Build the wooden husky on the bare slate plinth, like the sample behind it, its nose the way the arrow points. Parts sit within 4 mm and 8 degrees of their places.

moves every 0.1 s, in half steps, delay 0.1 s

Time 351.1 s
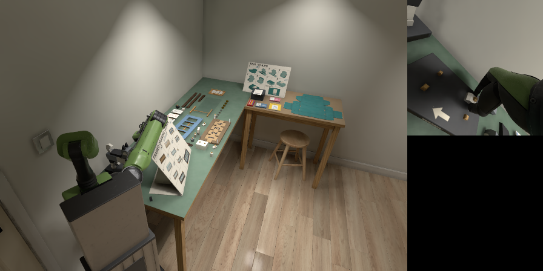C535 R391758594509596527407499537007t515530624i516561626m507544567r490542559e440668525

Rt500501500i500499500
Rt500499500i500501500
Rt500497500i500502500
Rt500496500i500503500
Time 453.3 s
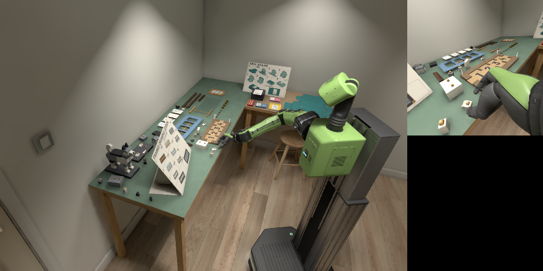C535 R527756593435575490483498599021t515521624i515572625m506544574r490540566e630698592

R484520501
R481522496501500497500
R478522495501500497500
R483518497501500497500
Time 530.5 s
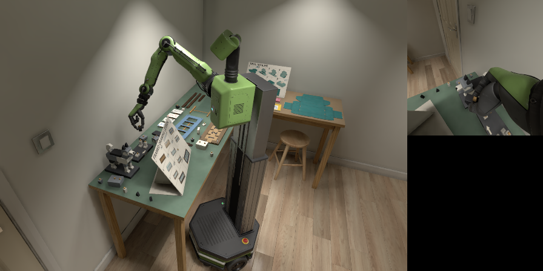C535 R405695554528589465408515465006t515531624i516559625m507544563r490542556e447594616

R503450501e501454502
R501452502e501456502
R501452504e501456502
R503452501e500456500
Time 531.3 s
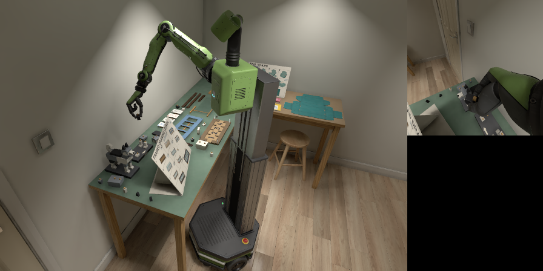C535 R406677555528590465407515465006t516531624i516559625m507545562r490543556e447577616

R500480500e499478498
R500490500e500490500
hold
hold
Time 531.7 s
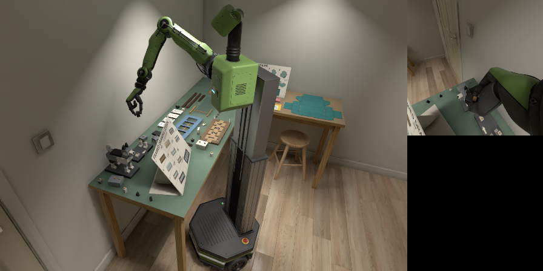C535 R406673555528590466407515465006t516531624i516559625m507545562r490543556e446571615

hold
hold
R489494512492500496500
R479492532486502490500
R471500561480506483500
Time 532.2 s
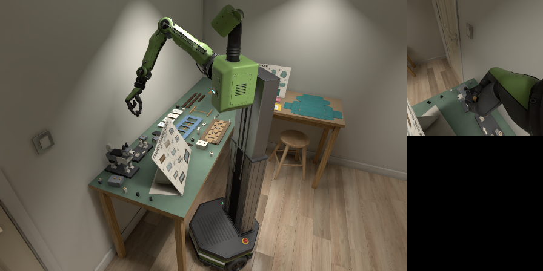C535 R404672557530587461408517465006t516531624i516559625m507545562r490543556e448574619

R469512587477512480500
R473530603476516478500
R483540606483518480500
R494544602488520481500t500509497
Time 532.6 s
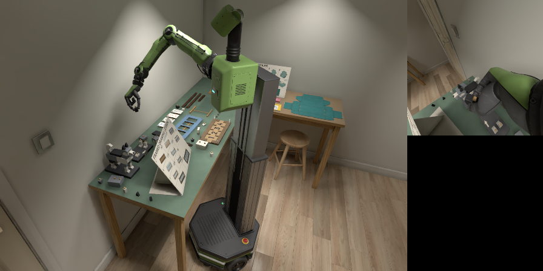C535 R399676575537576446408524470006t516531624i516559625m507545562r490543556e452585630

R504546599490520482500
R512548599491520484500
R518548599493520485500
R525548599493520485500
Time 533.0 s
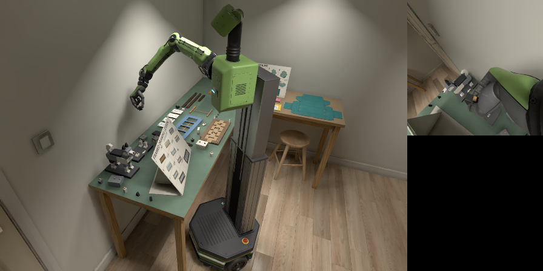C535 R400686596537566435408534482006t516531623i516559625m507545562r490543556e457597639

R532544597494518487500
R540542594496518487500
R546540593496518487500
R550538591496518487500
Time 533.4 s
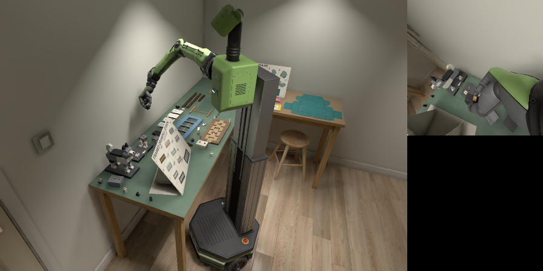C535 R407695616534559427410543493006t516531623i516559625m507545562r490543556e465607646

R555536590498518486500
R559536588498518488500
R564534585499518490500
R568532583501518489500
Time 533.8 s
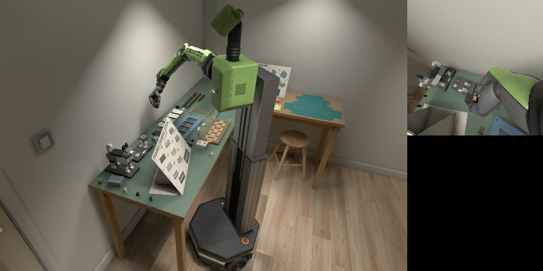C535 R420703637528554421415552506006t516531623i516559625m507545562r490543556e475617651

R569530581501520489500
R571530578503520489500
R573530578505520490500
R570536577512522492500
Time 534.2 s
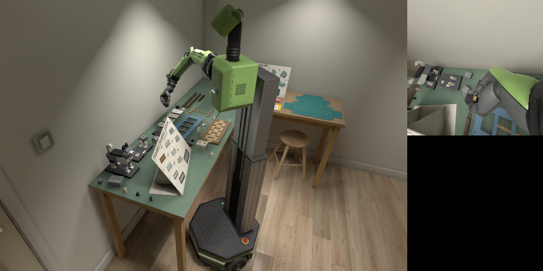C535 R433709653521554418420557517006t516531623i516559625m507545562r490543556e482621654

R564540576517524495500
R549546570524524497500
R531546559527522500500
R516538543523516501500
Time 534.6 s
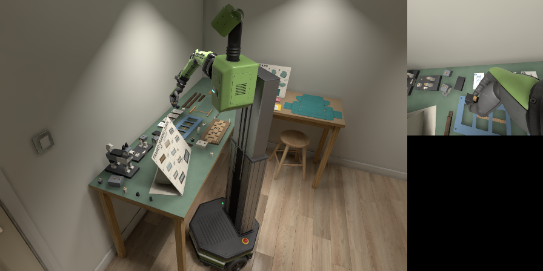C535 R445718668509564424426556539006t516531623i516559625m507545562r490543556e491625656

R506524527517510501500
R502512512510504499500
hold
hold
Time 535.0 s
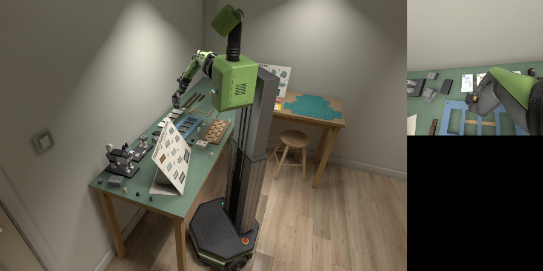C535 R446723674504572431429551549006t516531623i516559625m507545562r490543556e494626656

hold
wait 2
B493500506
B480500516
Rt500508498i502489496 B466499528
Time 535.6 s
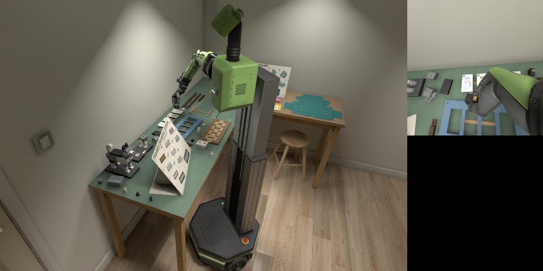C535 R446723673504572431429551549006t516531623i516559625m507545562r490543556e494626656

R506498500 B455499537
B446498544
B439498549
R498500500 B436497552
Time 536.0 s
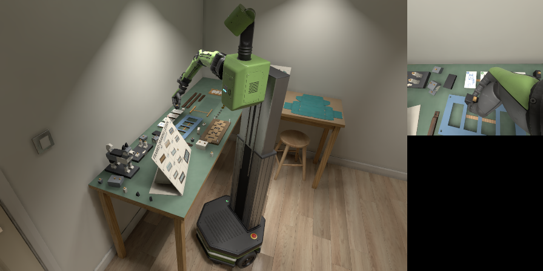C535 R448723670512572432424551541007t516530624i516559625m507545562r490543556e498626658

B438497551
B443497548
B450498541
B461499532
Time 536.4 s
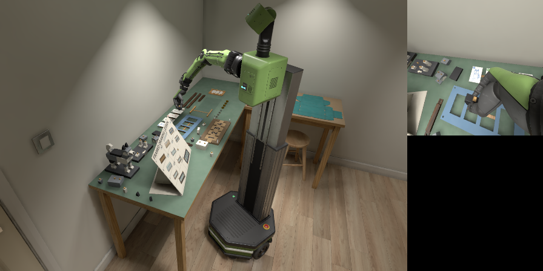C535 R453723666522572434419551529007t516530624i516559625m507545562r490543556e504626662

R498500500 B474499522
B488500511
R496500498500500500500 B502500504
B516500505
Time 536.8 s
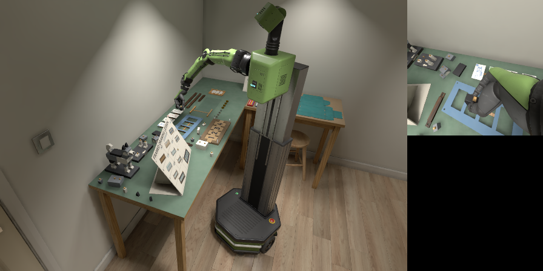C535 R456723666526572436417551523007t516530624i516559625m507545562r490543556e507626664

B529500511
B540500517
B549501521
R496500494 B557501523
